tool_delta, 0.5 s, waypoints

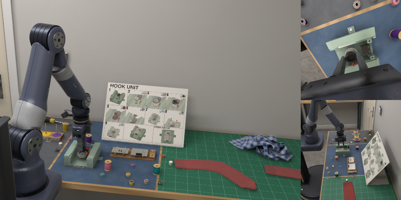R -264 740 1308, 0 100 1, 10 -1 100, 35. Base. Camera 814, 2 36 93, 100 -6 0

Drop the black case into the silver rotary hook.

R499502503500500500491 B500500500
